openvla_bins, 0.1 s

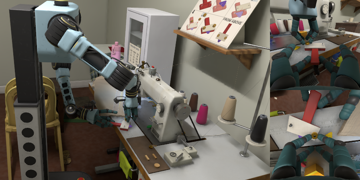R -24 152 1451, -3 91 41, -25 -40 88, 13, tips 18 -15 131, 19 14 131, -19 9 129, -19 -10 130. L -121 160 1426, 97 21 -7, -15 38 -91, 112, tips 19 70 129, 19 -59 132, -19 -18 131, -19 18 131. Base. Camera 738, 8 -92 -39

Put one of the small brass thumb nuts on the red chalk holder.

127 129 125 125 167 144 0 128 128 128 128 128 128 128 128 128 128 128 128 128 128 128 128 128 128 255 128 128 128 128 128 128 128 128 128 128 128 128 128 128 128
